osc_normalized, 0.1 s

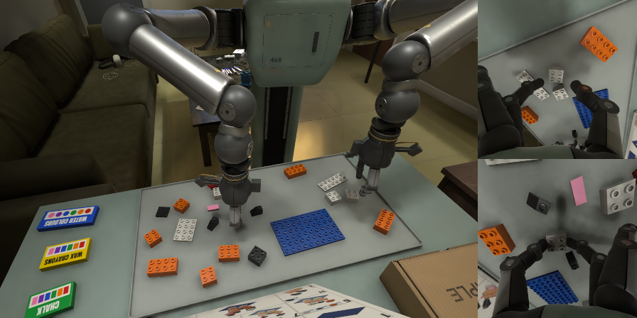R 541 -200 30, -2 0 -100, -99 12 2, 27, tips 0 -24 145, 23 97 134, 0 20 146, -23 98 134. L 489 134 78, -2 0 -100, 98 -21 -2, 43, tips 0 31 145, 23 -102 129, 0 -30 147, -23 -99 132. Base. Camera 937 -195 560, -76 1 -65, 4 100 -3

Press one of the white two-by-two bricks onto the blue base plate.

[0.000, 0.000, 0.000, 0.000, 0.000, 0.000, 0.81, 0.000, 0.000, 0.000, 0.000, -0.013, 0.007, 0.000, 0.000, 0.000, 0.000, -0.012, 0.008, 0.000, 0.000, 0.000, 0.000, 0.000, 0.000, 0.31, 0.000, 0.000, 0.000, 0.000, 0.000, 0.000, 0.000, 0.000, 0.000, 0.000, 0.000, 0.000, 0.000, 0.000, 0.000]
